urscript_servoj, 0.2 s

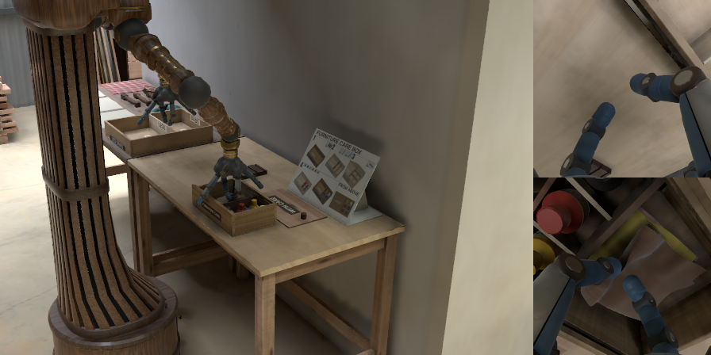R joints 88 77 -137 117 52 -58 -44, 380 -455 923, 0 0 -100, 0 100 0, 10, tips 0 -15 179, 145 0 159, 0 15 179, -144 0 159. L joints 64 82 -127 130 59 -69 -15, 439 266 1038, 0 0 -100, -1 100 0, 32, tips 0 26 179, 146 0 158, 0 -26 179, -146 0 158. Torso joints 600. Base. Camera -839 -2602 2045, 50 77 -39, 84 -54 1
servoj([1.5438, 1.3489, -2.3935, 2.0424, 0.9020, -1.0054, -0.7727]) # right
rq_move(241) # right
set_thumb([0.000, -0.015, 0.179]) # right
set_index([0.145, 0.000, 0.159]) # right
set_middle([0.000, 0.015, 0.179]) # right
set_ring([-0.144, 0.000, 0.159]) # right
servoj([1.1146, 1.4327, -2.2095, 2.2697, 1.0232, -1.1991, -0.2576]) # left
rq_move(214) # left
set_thumb([0.000, 0.026, 0.179]) # left
set_index([0.146, 0.000, 0.158]) # left
set_middle([0.000, -0.026, 0.179]) # left
set_ring([-0.146, 0.000, 0.158]) # left
set_torso([0.600])
set_base([0.000, 0.000, 0.0000])

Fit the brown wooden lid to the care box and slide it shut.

servoj([1.5452, 1.3541, -2.3908, 2.0478, 0.9069, -1.0065, -0.7737]) # right
rq_move(236) # right
set_thumb([0.000, -0.017, 0.179]) # right
set_index([0.146, 0.000, 0.158]) # right
set_middle([0.000, 0.017, 0.179]) # right
set_ring([-0.146, 0.000, 0.157]) # right
rq_move(213) # left
set_base([0.000, 0.000, 0.0004])
